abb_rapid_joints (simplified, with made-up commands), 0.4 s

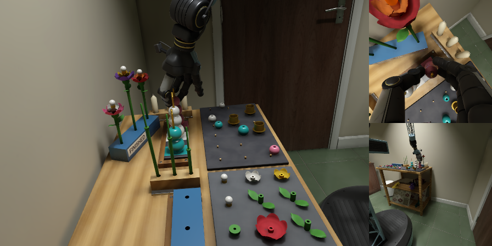R joints 3 45 22 101 122 -33 -1, 802 113 921, 30 -16 -94, -47 -88 0, 28, tips 0 -24 176, 30 13 175, 0 27 179, -30 103 174. Torso joints 553. Base. Camera 573 910 1252, 22 -86 -46, -97 -20 -10
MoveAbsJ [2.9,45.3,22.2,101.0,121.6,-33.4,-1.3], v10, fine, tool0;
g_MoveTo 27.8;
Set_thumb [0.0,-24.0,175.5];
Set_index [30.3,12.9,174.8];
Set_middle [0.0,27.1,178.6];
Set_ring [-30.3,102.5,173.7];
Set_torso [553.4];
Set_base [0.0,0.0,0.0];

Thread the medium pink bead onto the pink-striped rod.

MoveAbsJ [3.9,43.0,23.7,101.1,124.2,-35.4,-3.8], v80, fine, tool0;
g_MoveTo 30.9;
Set_thumb [0.0,-25.5,175.4];
Set_index [30.3,15.0,174.8];
Set_middle [0.0,28.0,178.7];
Set_ring [-30.3,103.6,173.6];
